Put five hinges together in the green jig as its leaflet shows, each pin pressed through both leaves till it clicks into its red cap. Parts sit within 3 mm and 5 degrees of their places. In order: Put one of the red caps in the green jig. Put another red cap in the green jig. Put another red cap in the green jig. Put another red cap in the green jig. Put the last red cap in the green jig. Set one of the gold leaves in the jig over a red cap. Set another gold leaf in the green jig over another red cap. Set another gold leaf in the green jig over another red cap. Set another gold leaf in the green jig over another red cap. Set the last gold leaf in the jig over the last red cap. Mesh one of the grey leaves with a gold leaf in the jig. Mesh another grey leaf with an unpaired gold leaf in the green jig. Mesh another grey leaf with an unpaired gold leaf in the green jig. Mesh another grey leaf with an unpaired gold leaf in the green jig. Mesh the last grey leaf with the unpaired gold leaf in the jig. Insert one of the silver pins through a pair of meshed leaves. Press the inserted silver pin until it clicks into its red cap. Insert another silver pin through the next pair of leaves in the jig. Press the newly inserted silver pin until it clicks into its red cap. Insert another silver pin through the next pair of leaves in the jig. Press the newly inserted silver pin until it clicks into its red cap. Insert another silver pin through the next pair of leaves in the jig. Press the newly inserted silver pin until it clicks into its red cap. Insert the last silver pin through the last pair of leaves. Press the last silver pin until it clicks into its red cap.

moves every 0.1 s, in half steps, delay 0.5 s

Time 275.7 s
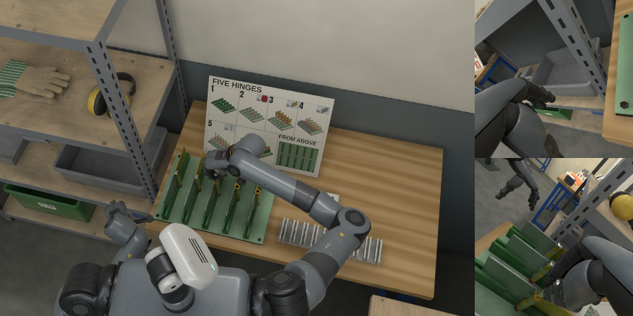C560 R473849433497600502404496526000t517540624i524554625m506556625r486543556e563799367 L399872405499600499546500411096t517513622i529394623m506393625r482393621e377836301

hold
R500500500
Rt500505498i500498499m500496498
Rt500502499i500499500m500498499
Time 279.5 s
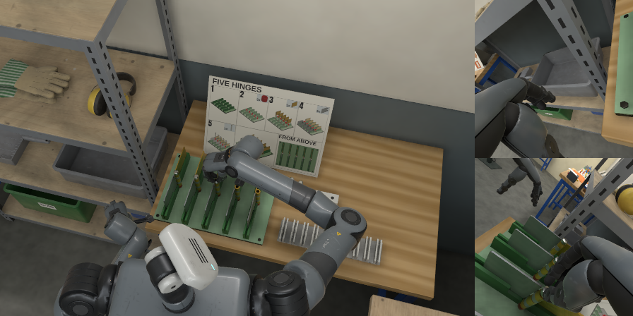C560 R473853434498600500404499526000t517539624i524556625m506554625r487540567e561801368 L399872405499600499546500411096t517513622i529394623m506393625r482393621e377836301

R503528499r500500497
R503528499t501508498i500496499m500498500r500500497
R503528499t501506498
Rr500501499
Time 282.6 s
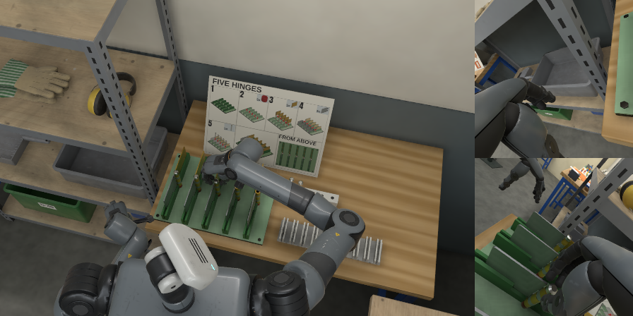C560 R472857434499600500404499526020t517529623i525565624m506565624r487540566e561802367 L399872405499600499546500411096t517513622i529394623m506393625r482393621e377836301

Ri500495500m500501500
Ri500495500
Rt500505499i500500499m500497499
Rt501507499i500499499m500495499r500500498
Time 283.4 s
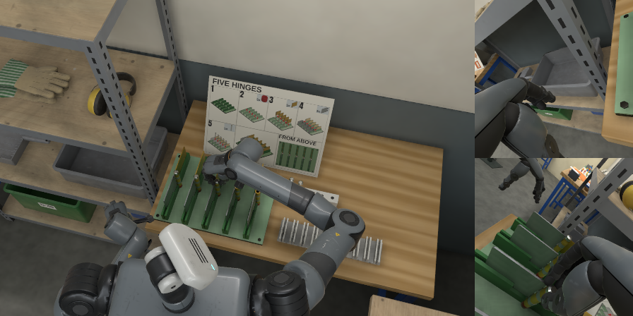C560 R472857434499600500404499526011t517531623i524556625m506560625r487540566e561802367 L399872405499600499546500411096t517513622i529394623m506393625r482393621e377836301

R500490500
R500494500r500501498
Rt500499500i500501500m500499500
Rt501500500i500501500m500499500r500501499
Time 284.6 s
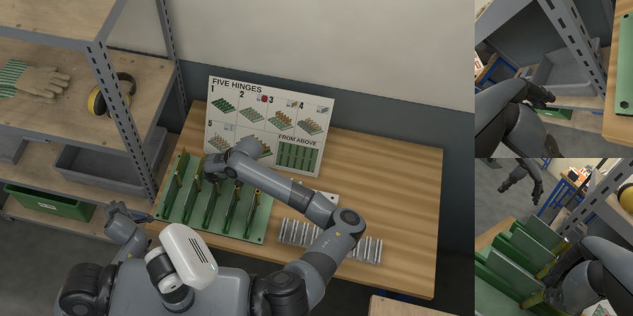C560 R472854434499600500404499526000t517539622i524555624m506555624r487541560e561801368 L399872405499600499546500411096t517513622i529394623m506393625r482393621e377836301

R517462500i501509501r500500506
R546476498r500499504
R575492499t500497500i500502500e540480472
R594498499e546480462
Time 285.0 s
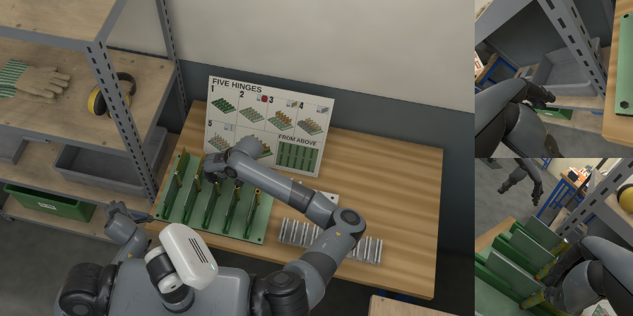C560 R472853433499600500404499526000t517539622i524555624m506555624r487542560e561801368 L399872405499600499546500411096t517513622i529394623m506393625r482393621e377836301

R605500499e547480456
R608502498
R608504498
R607506500
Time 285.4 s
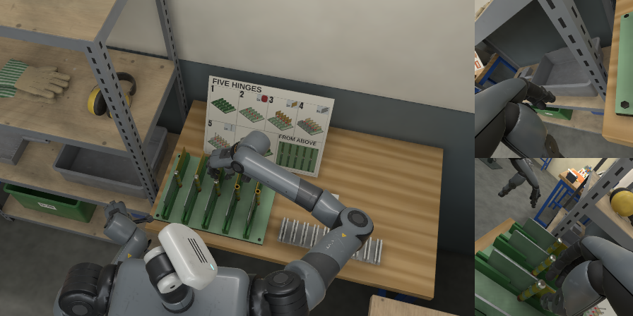C560 R480847433499600500404499526020t517529624i525566625m506565625r487541566e565798366 L398872405499600499546500411096t517513622i529394623m506393625r482393621e377836301

R607508500
R607512500
R607514500
R601514500e514486480
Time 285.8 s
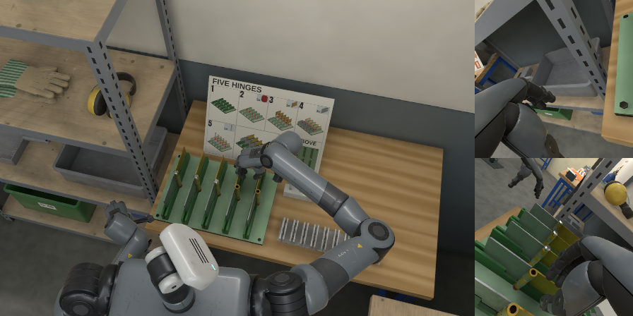C560 R503847433499600500404499527021t517528624i525565625m506565625r487540567e575794357 L399872405499600499546500411096t517513622i529394623m506393625r482393621e377836301

R588512499
R565508499
R539504500
R517502500
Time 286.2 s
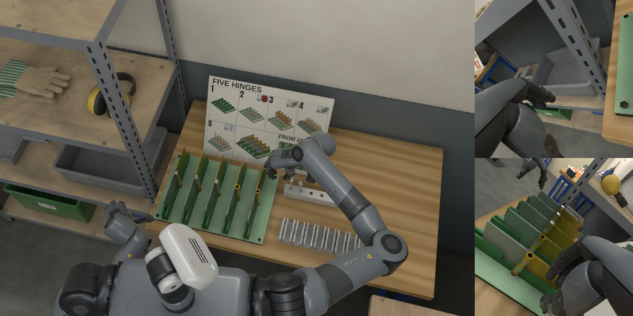C560 R527850433499600500404499527021t517528624i525565625m506565625r487540567e581791348 L399872405499600499546500411096t517513622i529394623m506393625r482393621e377836301

R504500500
hold
hold
R493508497
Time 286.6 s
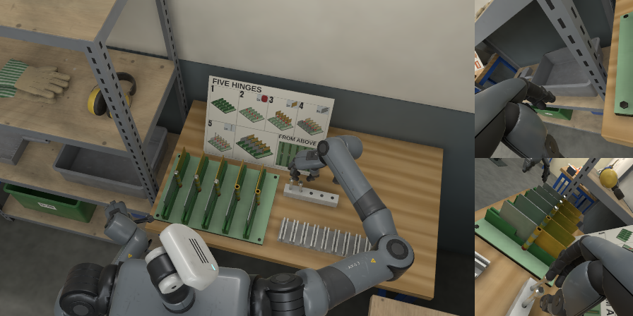C560 R544852433499600500404499527021t517528624i525565625m506565625r487540567e583789344 L399872405499600499546500411096t517513622i529394623m506393625r482393621e377836301

R488518493
R488530491
R494538493500502500500
R502536494
R508528497
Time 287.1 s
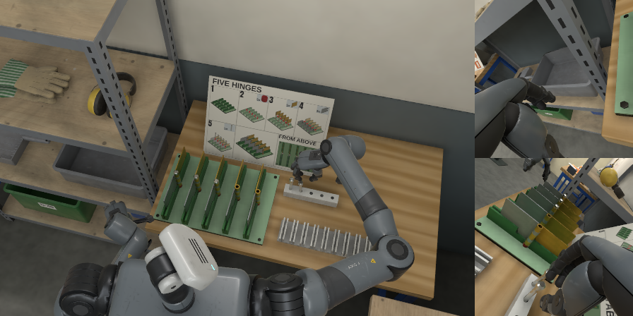C560 R545852433499600500404499527021t517528624i525565625m506565625r487540567e583789344 L399872405499600499546500411096t517513622i529394623m506393625r482393621e377836301

R509522499
R504520500
hold
hold
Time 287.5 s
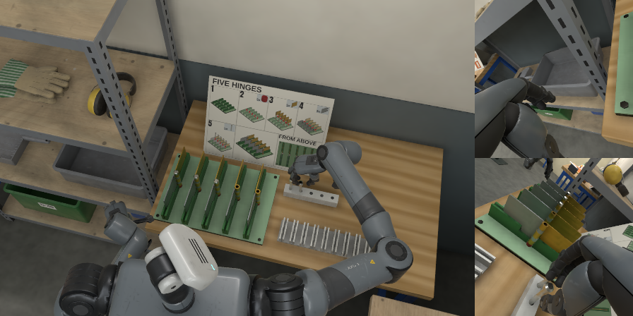C560 R543858432499600500404499527021t517528624i525565625m506565625r487540567e583792343 L399872405499600499546500411096t517513622i529394623m506393625r482393621e377836301

R497500501t500504500i500497500m500497500
Rt500506500i499494500m500495500
Rm500495500
Rt500505500i499494500m500495500
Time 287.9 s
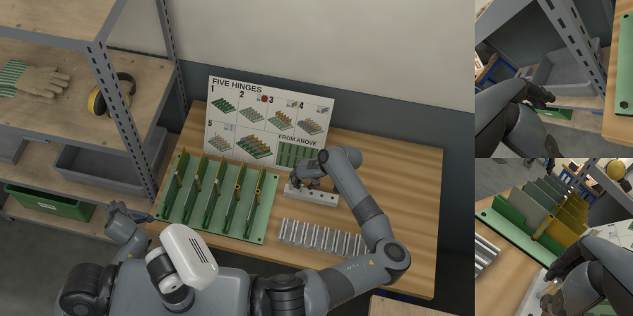C560 R545864431499600500404499528021t517528624i525565625m506565625r487540567e582794343 L399872405499600499546500411096t517513622i529394623m506393625r482393621e377836301

Rt500505500i499494500m500495500
Rt500505500i499494500m500495500
Rt500505500i499494500m500494500
Rt500505500i500498500m500500499
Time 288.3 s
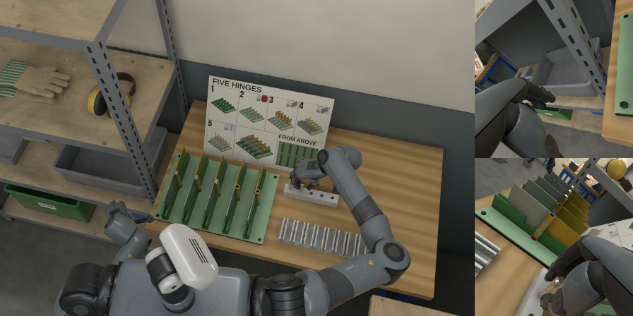C560 R544864431499600500404499528016t517531624i525563625m506562625r487540567e582794343 L399872405499600499546500411096t517513622i529394623m506393625r482393621e377836301

Rt500504498i500497498m500498498
Rt501508497i500495498m500497498r500500497
Rt501508497i500494498m500494498
Rr500500497
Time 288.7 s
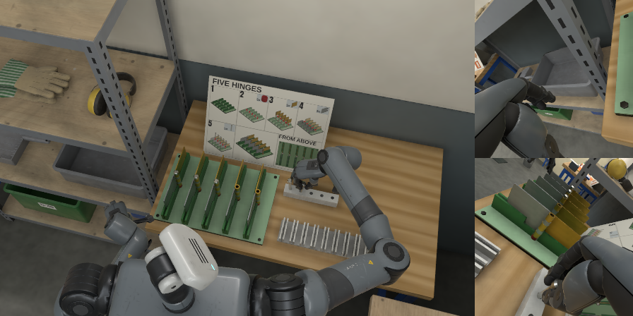C560 R544864431499600500404499527004t517536624i524556625m506557625r487540567e582794343 L399872405499600499546500411096t517513622i529394623m506393625r482393621e377836301

Rr500500497
Rr500500497
Rr500500497
R501498498
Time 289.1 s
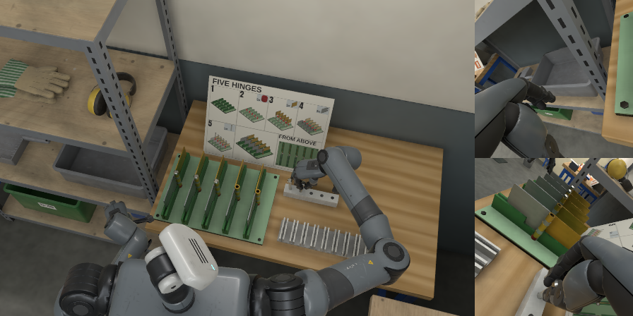C560 R544864431499600500404499527001t517538624i524555625m506557625r487540566e582794343 L399872405499600499546500411096t517513622i529394623m506393625r482393621e377836301

R501488498t501508497r500500497
R501476498
R497454497
R491434495r500501498
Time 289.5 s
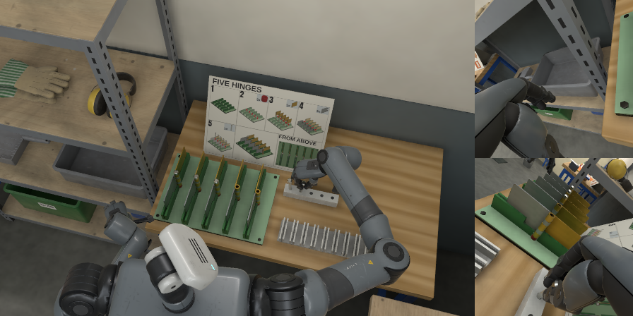C560 R544864431499600500404499527000t517538624i524554625m506556625r487540562e582794343 L399872405499600499546500411096t517513622i529394623m506393625r482393621e377836301

R473420486e515458489
R453416476
R440418473r500502499
R431424478
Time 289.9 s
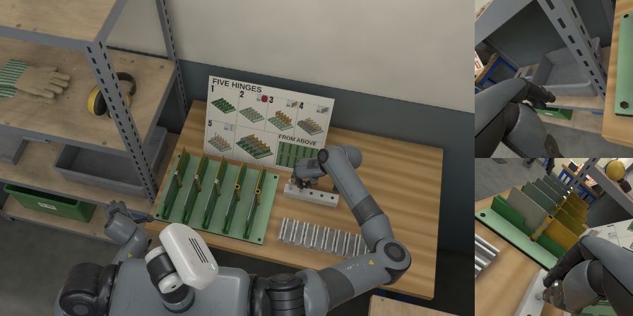C560 R544862431499600500404499528000t517538623i524554625m506556625r487540559e583793343 L399872405499600499546500411096t517513622i529394623m506393625r482393621e377836301

R420444497
R409466515
R401488525
R398502526e467520560
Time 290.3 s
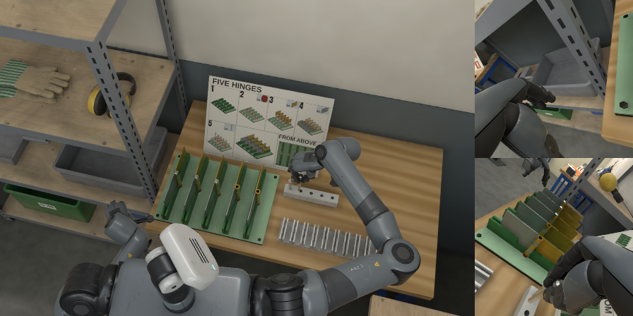C560 R539845428499600500404499528000t517539623i524553625m506555625r487541557e586785340 L399872405499600499546500411096t517513622i529394623m506393625r482393621e377836301

R406512518e467518554
R415516509e469522544
R437514502e475516531
R464508499
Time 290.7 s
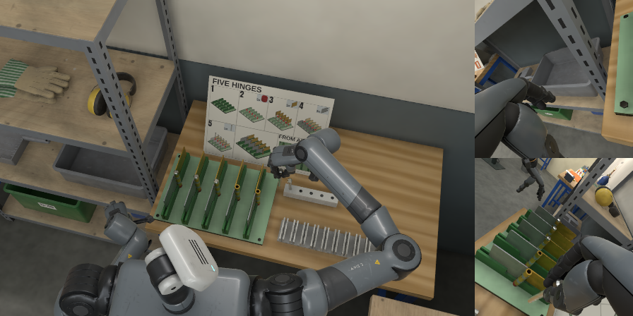C560 R524833426499600500404499527000t517539623i524553625m506555625r486543556e585783344 L399872405499600499546500411096t517513622i529394623m506393625r482393621e377836301

R485504501
hold
hold
hold
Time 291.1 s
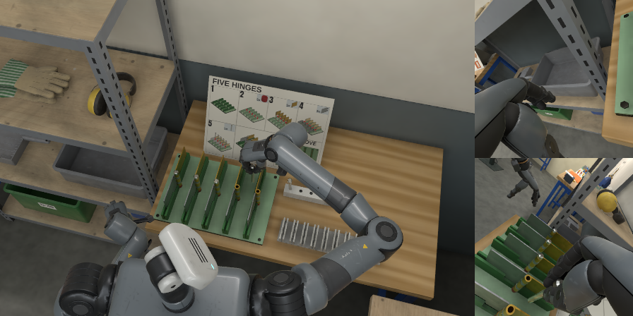C560 R500835431499600499404500527000t517539623i524553625m506555625r486543556e577788356 L399872405499600499546500411096t517513622i529394623m506393625r482393621e377836301

R490502492502498501500
R482504487504498500500
R479506483506500500500
R479506483
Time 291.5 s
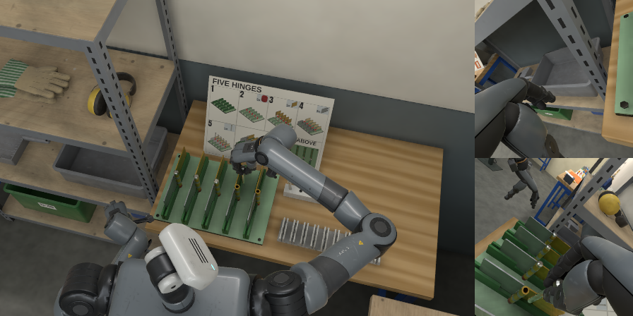C560 R495836431499600500404499527000t517539623i524553625m506555625r486543556e576789358 L399872405499600499546500411096t517513622i529394623m506393625r482393621e377836301

R486508492
R493510502
R496510505
R496512505
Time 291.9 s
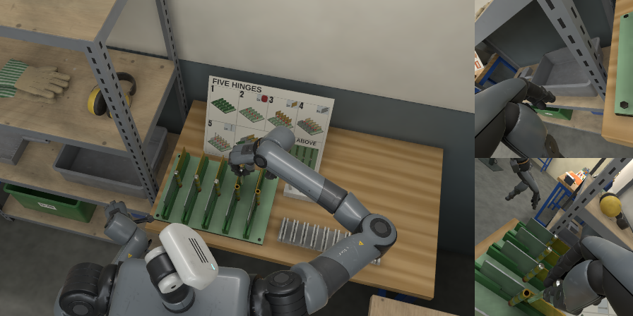C560 R494836430499600501404499527000t517539623i524553625m506555625r486543556e576789358 L399872405499600499546500411096t517513622i529394623m506393625r482393621e377836301

R497512501502500501500
R501510498
R503506499
hold
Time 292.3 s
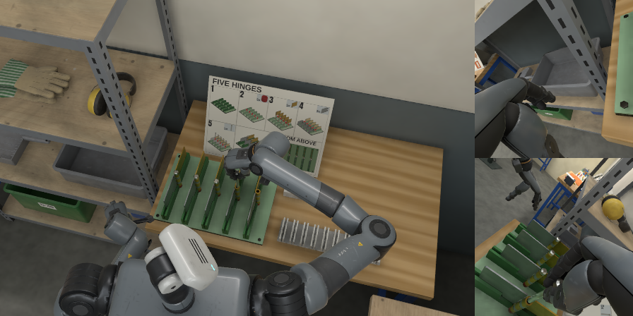C560 R490838428499600503404498527000t517539623i524553625m506555625r486543556e575791357 L399872405499600499546500411096t517513622i529394623m506393625r482393621e377836301

hold
hold
R498510499
R498524499
